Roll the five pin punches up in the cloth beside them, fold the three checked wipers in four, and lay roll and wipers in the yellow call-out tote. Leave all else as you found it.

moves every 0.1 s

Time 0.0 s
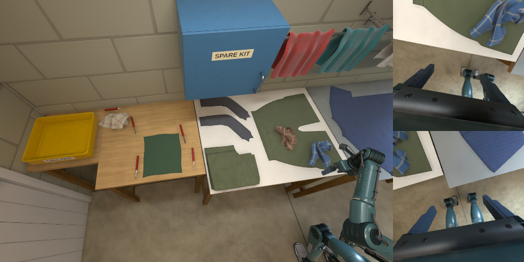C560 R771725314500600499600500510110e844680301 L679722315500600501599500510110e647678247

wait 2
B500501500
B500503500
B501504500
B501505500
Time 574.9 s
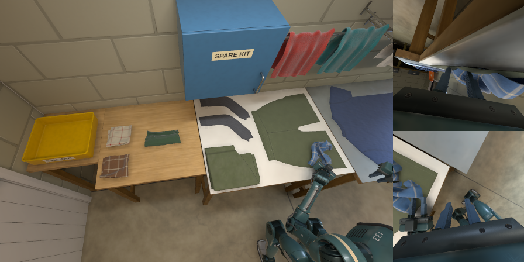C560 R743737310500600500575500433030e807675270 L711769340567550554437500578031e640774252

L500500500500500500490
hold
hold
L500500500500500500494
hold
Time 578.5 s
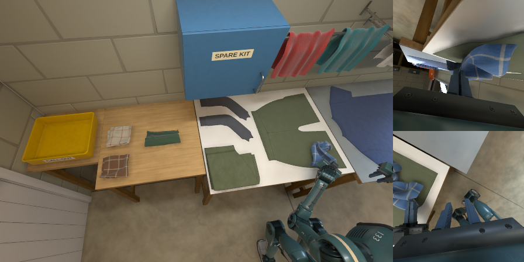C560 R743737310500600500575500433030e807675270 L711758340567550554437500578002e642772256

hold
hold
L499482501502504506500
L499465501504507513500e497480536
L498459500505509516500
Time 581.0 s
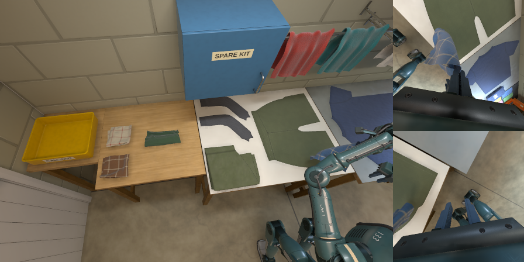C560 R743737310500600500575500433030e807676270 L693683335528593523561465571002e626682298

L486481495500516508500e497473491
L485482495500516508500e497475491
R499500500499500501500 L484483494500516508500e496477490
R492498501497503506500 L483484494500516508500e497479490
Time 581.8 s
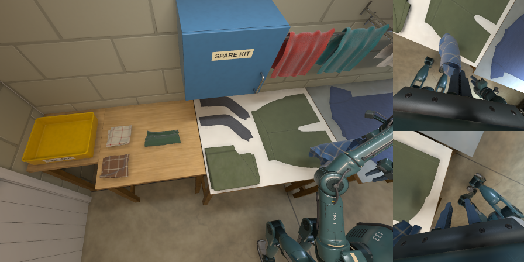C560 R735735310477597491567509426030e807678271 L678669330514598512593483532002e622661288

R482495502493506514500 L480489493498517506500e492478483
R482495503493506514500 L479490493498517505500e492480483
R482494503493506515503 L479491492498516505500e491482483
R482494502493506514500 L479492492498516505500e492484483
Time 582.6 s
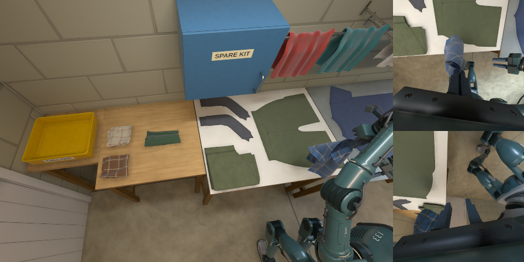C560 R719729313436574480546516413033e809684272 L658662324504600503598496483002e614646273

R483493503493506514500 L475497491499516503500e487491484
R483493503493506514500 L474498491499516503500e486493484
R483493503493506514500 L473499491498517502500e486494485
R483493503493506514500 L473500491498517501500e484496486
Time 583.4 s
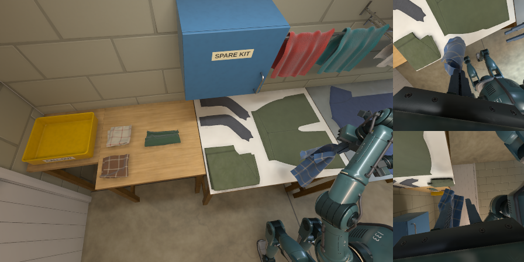C560 R704723317408536483522511403033e809694275 L641662318500600500586500448002e603642262

R484493504492506515503
R484492504493506515500
R485492504493506514500
R485492505493506514500
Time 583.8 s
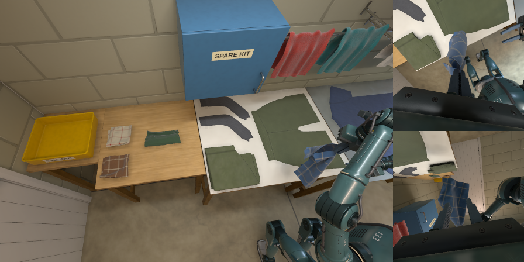C560 R697720318402514489512504401036e809700276 L641662318500600500586500448002e603642263

R486492505493506513500
R492495503496504508500
hold
hold
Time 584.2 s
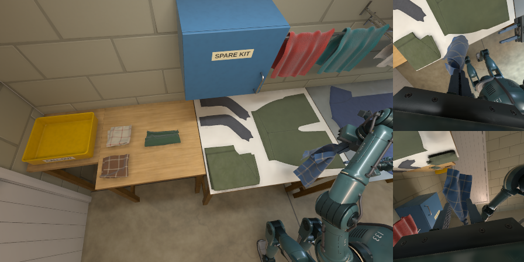C560 R694718320400504493507500400036e808705277 L641662318500600500586500448002e604642263

hold
hold
hold
hold
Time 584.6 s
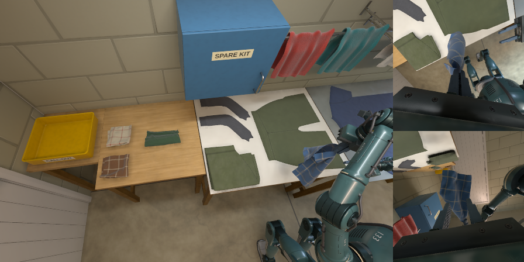C560 R695718320400504493507500400036e808705277 L641662318500600500586500448002e604642263

hold
hold
hold
hold
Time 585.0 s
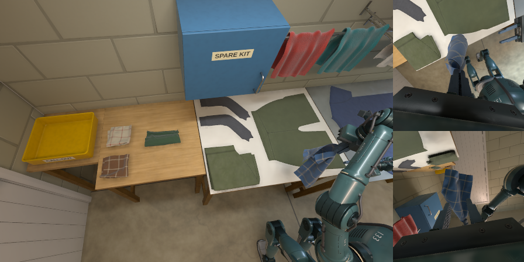C560 R695718320400504493507500400036e808705277 L641662318500600500586500448002e604642263

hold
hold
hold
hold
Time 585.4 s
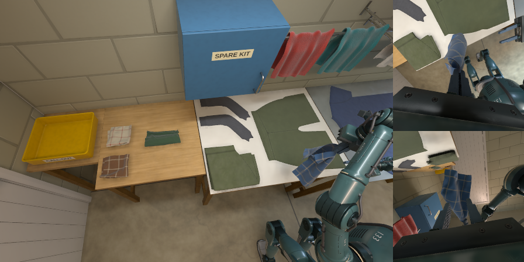C560 R695718320400504493507500400036e808705277 L641662318500600500586500448002e604642263

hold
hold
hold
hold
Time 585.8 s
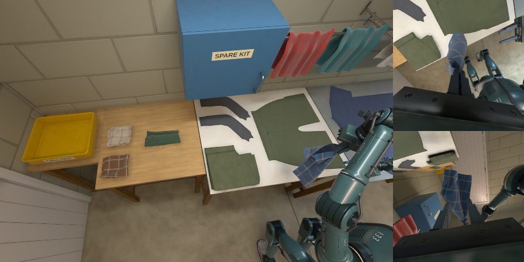C560 R695718320400504493507500400036e808705277 L641662318500600500586500448002e604642263

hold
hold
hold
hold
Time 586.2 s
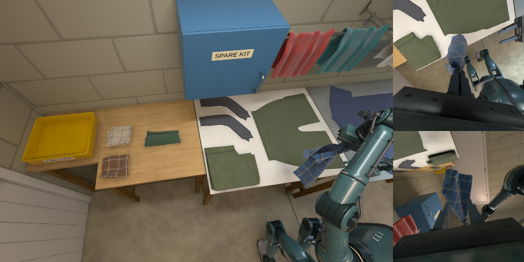C560 R695718320400504493507500400036e808705277 L641662318500600500586500448002e604642263

B500502500
B500504500
B500506500
B500508500
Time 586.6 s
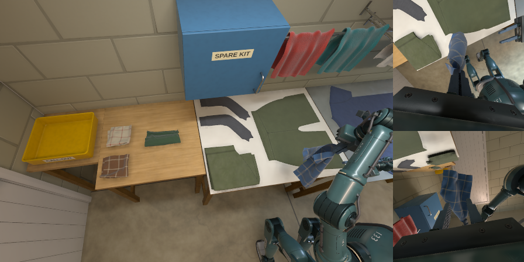C560 R693718319400504493507500400036e806705277 L639662318500600500586500448002e602642262

B500510500
B500511500
B500513500
B500514500
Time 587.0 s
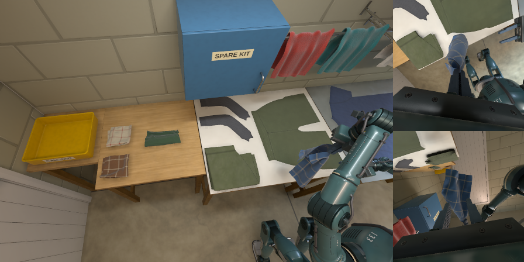C560 R687718319400504493507500400036e801705277 L634662318500600500586500448002e597642262

B500516500
B500517501
B500519501
B500520500
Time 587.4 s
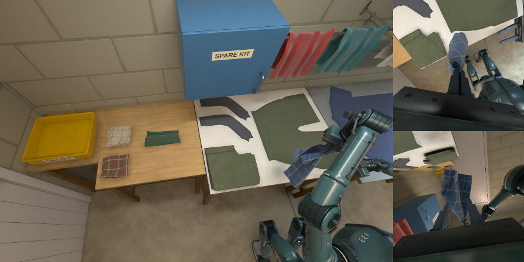C560 R679718319400504493507500400036e794705277 L625662317500600500586500449002e590642261

B500522500
B500524500
B500525500
B500526500
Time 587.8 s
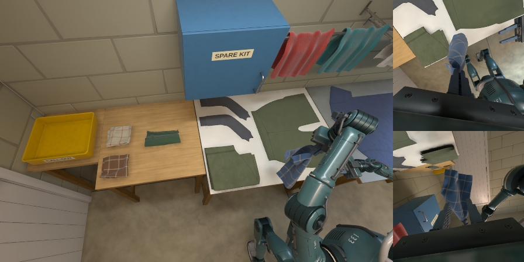C560 R669718318400504493507500400036e784705276 L615662317500600500586500449002e579642261

B500527501
B500528501
B500530500
B501531500
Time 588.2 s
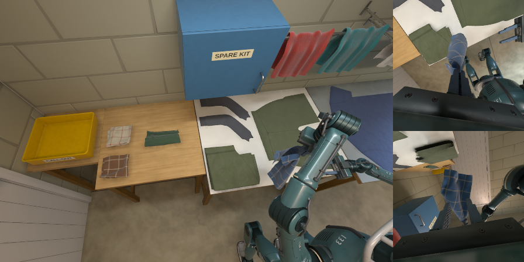C560 R656718317400504493507500400036e771705275 L602662316500600500586500449002e567642260

B501532500
B500533501
B500534501
B500535500
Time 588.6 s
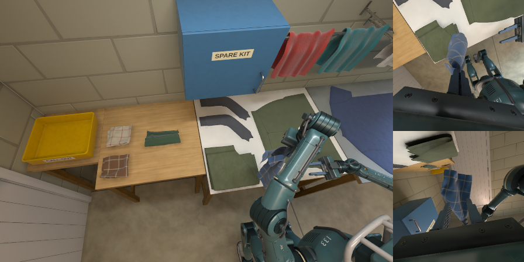C560 R641718316400504493507500400036e757705274 L587662315500600500586500449002e552642259

B500536500
B500537500
B500537501
B500538501
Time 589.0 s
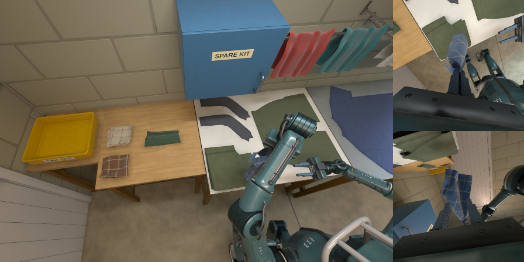C560 R625718315400504493507500400036e740705273 L571662313500600500586500449002e536642257

B500539500
B500539500
B500539501
B500539501
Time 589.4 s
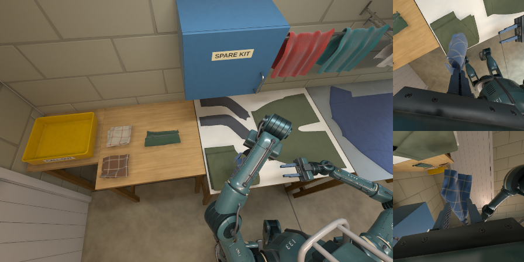C560 R607718313400504492508500400036e723705272 L553662312500600500586500449002e519642256

B500540500
B500541500
B500540501
B500541501
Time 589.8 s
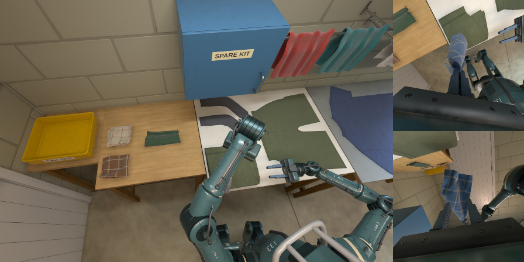C560 R589718312400504492508500400036e705705271 L535662310500600500586500449002e501642254

B501541500
B501540500
B500540501
B500540501
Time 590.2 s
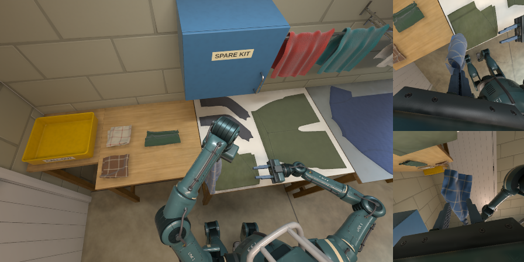C560 R572718311400504492508500400036e687705270 L518662309500600500586500449002e483642253

B500540500
B500540500
B500539500
B500539501
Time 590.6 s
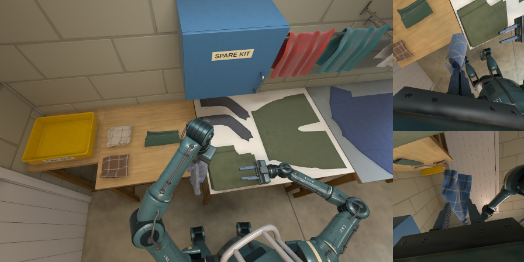C560 R554718309400504492508500400036e670705269 L500662308500600500586500449002e466642252

B500538501
B500537500
B500536500
B500536501
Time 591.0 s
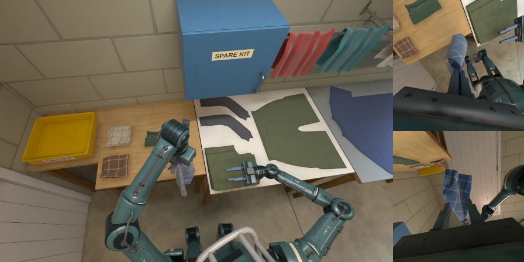C560 R538718308400504492508500400036e653705267 L484662306500600500586500450002e449642250

B500535501
B500534500
B500533500
B500533500
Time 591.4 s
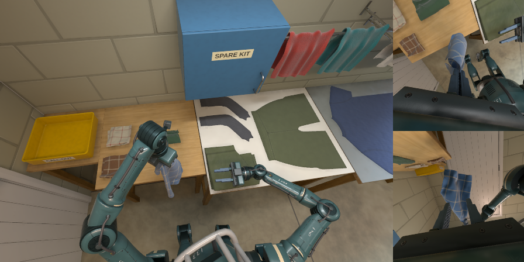C560 R523718307400504492508500400036e638705266 L469662305500600500586500450002e434642249

B500531500
B500529501
B500528501
B501527500
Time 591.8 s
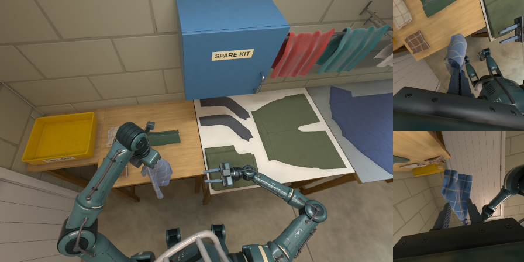C560 R511718306400504492508500400036e625705265 L457662304500600500587500450002e421642247

B501527500
B500525500
B500523500
B500522500
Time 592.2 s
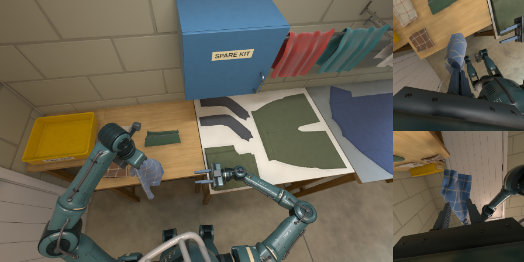C560 R499718305400504492508500400036e614705265 L445662303500600500586500450002e410642247

B500521501
B500519501
B500517500
B500516500
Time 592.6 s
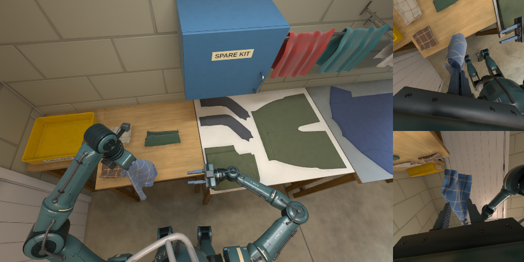C560 R490718304400504491509500400036e605705264 L436662302500600500587500450002e401642246

B500514500
B500513500
B500511500
B500509500
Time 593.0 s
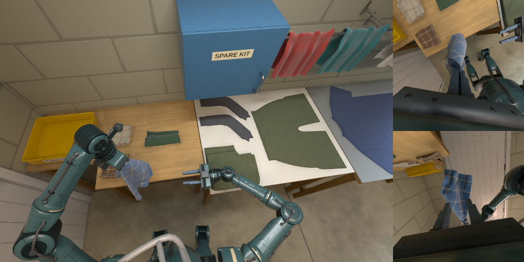C560 R485718304400504491509500400036e599705264 L431662302500600500587500450002e395642245

B500508500
B500506500
B500504500
B500503500
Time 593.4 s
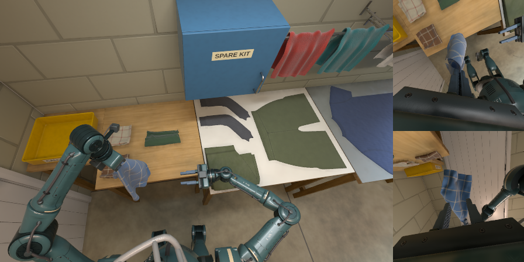C560 R483718304400504491509500400036e597705263 L429662302500600500587500450002e393642245

B501502500
B506504500
B515509500
R499501501 B525516501
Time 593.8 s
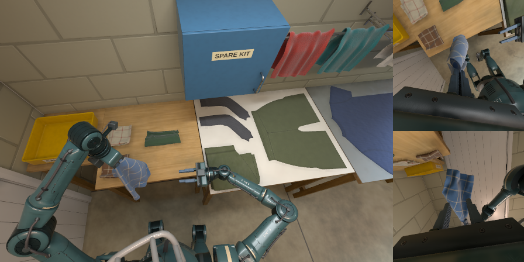C560 R481718306400504492508500400036e594705266 L427661304500600500587500450002e390642248

B534522501
B542527500
B548531500
B552534501
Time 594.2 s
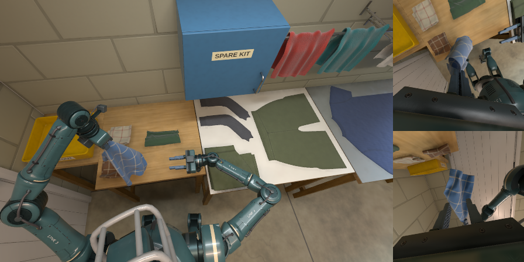C560 R465718325400504491509500400036e582705283 L412662323500600500587500450002e378642264

B554535501
B553534500
B550532500
B545529500
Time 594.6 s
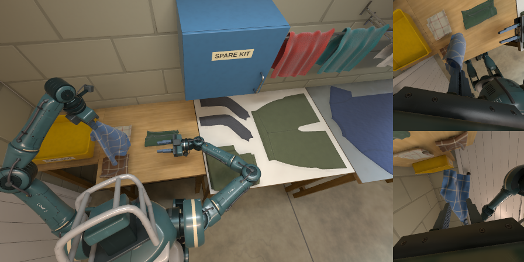C560 R448718347400504491509500400036e564705305 L394662345500600500587500450002e360642286

B540526501
B533521501
B523515500
B514509500
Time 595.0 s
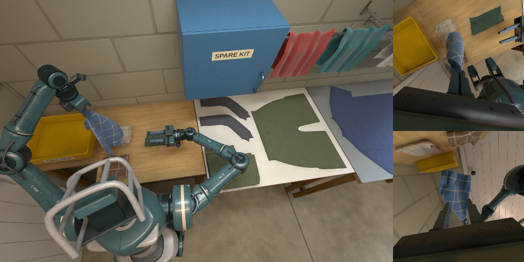C560 R438718360400504491509500400036e553705319 L384662357500600500587500450002e349642300

hold
hold
hold
hold
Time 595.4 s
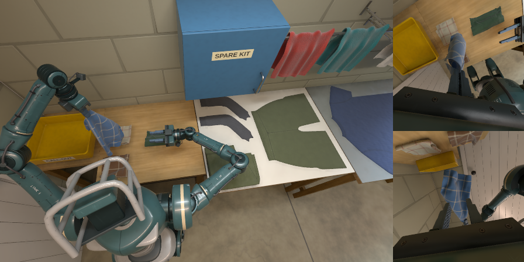C560 R438718359400504491509500400036e552705320 L385662357500600500587500450002e349642301

hold
hold
hold
hold
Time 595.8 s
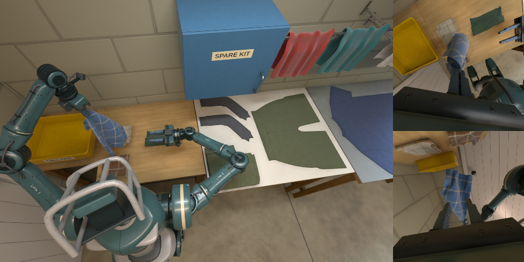C560 R438718360400504491509500400036e552705320 L384662357500600500587500450002e349642301

hold
hold
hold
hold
